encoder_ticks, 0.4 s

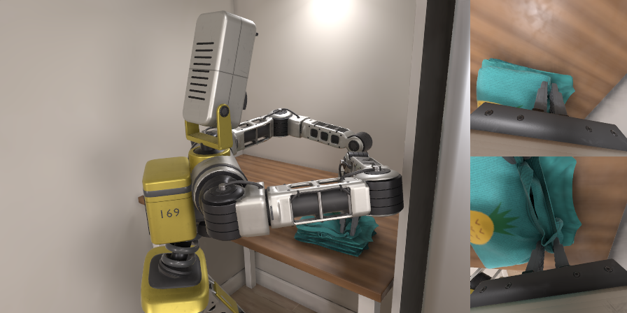R joints 95 11 -100 88 -81 78 -157, 421 25 863, -6 7 -100, 78 -61 -9, 18. L joints 96 30 -101 85 96 -83 -74, 500 134 877, 0 0 -100, 79 -61 0, 7. Torso joints 338. Base. Camera -19 -893 1424, 13 94 -31, 99 -15 -6
3124,2178,915,3052,1127,2939,267,18,3145,2390,903,3016,3144,1103,1209,7,338,0,0,2048

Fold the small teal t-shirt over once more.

3123,2179,913,3047,1124,2939,261,33,3145,2390,903,3015,3145,1103,1209,7,338,0,0,2048
